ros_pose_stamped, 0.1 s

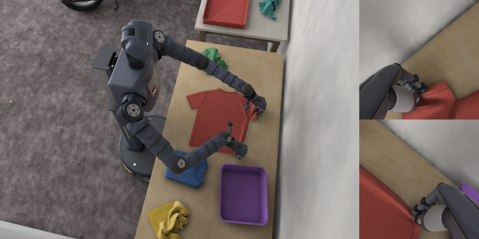R 633 -140 796, 0 1 -100, 100 -2 0, 0, tips 14 42 125, 23 50 126, 5 52 126, -12 47 122, -28 49 110. L 714 152 794, 1 0 -100, -100 2 -1, 0, tips 14 -53 119, 25 -50 124, 3 -52 124, -12 -48 122, -28 -50 110. Base. Camera 454 -776 2382, -12 44 -89, 98 21 -2
right_pose: {position: {x: 0.6334, y: -0.1399, z: 0.7962}, orientation: {x: -0.713, y: -0.701, z: -0.003, w: 0.001}}
right_gripper: {position: 0.0000}
right_thumb: {thumb_x: 0.0139, thumb_y: 0.0417, thumb_z: 0.1246}
right_index: {index_x: 0.0227, index_y: 0.0504, index_z: 0.1257}
right_middle: {middle_x: 0.0048, middle_y: 0.0519, middle_z: 0.1256}
right_ring: {ring_x: -0.0124, ring_y: 0.0474, ring_z: 0.1220}
right_little: {little_x: -0.0279, little_y: 0.0490, little_z: 0.1096}
left_pose: {position: {x: 0.7143, y: 0.1520, z: 0.7940}, orientation: {x: -0.700, y: 0.714, z: -0.003, w: 0.001}}
left_gripper: {position: 0.0000}
left_thumb: {thumb_x: 0.0141, thumb_y: -0.0526, thumb_z: 0.1190}
left_index: {index_x: 0.0253, index_y: -0.0502, index_z: 0.1244}
left_middle: {middle_x: 0.0033, middle_y: -0.0515, middle_z: 0.1235}
left_ring: {ring_x: -0.0124, ring_y: -0.0477, ring_z: 0.1218}
left_little: {little_x: -0.0276, little_y: -0.0498, little_z: 0.1095}
base: {forward: 0.0000, left: 0.0000, turn_left: 0.000}

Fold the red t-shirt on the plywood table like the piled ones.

right_pose: {position: {x: 0.6342, y: -0.1409, z: 0.7985}, orientation: {x: -0.713, y: -0.701, z: 0.000, w: 0.000}}
right_thumb: {thumb_x: 0.0195, thumb_y: 0.0781, thumb_z: 0.1050}
right_index: {index_x: 0.0182, index_y: 0.0292, index_z: 0.1159}
right_middle: {middle_x: 0.0043, middle_y: 0.0412, middle_z: 0.1195}
right_ring: {ring_x: -0.0124, ring_y: 0.0482, ring_z: 0.1220}
right_little: {little_x: -0.0277, little_y: 0.0494, little_z: 0.1095}
left_pose: {position: {x: 0.7111, y: 0.1533, z: 0.8018}, orientation: {x: -0.702, y: 0.712, z: 0.001, w: -0.002}}
left_thumb: {thumb_x: 0.0195, thumb_y: -0.0701, thumb_z: 0.1081}
left_index: {index_x: 0.0194, index_y: -0.0356, index_z: 0.1166}
left_middle: {middle_x: 0.0043, middle_y: -0.0446, middle_z: 0.1204}
left_ring: {ring_x: -0.0124, ring_y: -0.0479, ring_z: 0.1218}
